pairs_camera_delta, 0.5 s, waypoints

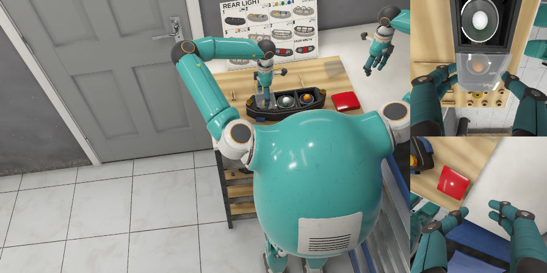R 640 -257 1431, 12 60 79, 77 -56 31, 36, tips 0 -27 145, 12 26 147, -12 26 147. L 237 -159 1498, 11 62 78, 6 77 -63, 73, tips 0 48 145, 12 -42 146, -12 -42 146. Base. Camera 2099, -12 -60 -79

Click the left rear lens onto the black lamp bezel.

R: position x=+0 y=+0 z=+0 grip=+1 thumb thumb_x=+0 thumb_y=+0 thumb_z=+0 index index_x=+0 index_y=+0 index_z=-1 middle middle_x=+0 middle_y=+0 middle_z=+0 | L: position x=-1 y=+3 z=+4 rotation rx=-1.3 ry=-0.9 rz=+2.5 grip=-15 thumb thumb_x=+0 thumb_y=-18 thumb_z=-1 index index_x=+0 index_y=+15 index_z=-2 middle middle_x=+0 middle_y=+13 middle_z=-1 | base forward=+0 left=+0 turn_left=+0.0
